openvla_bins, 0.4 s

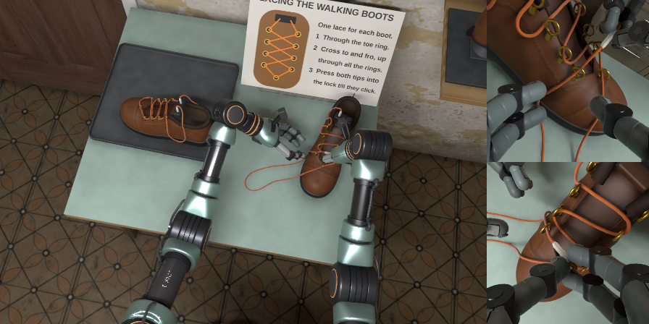R 240 -17 1353, -19 9 98, 92 -33 20, 0, tips 0 -7 146, 12 7 147, -12 2 146. L 153 -39 1396, 80 36 48, 9 72 -69, 36, tips 0 27 146, 12 -26 147, -12 -26 147. Base. Camera 2144, 1 -36 -93

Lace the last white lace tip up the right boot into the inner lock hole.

130 129 125 161 83 167 0 128 128 128 128 128 128 128 128 128 138 125 106 206 136 149 73 128 128 128 128 128 128 128 128 128 128 128 128
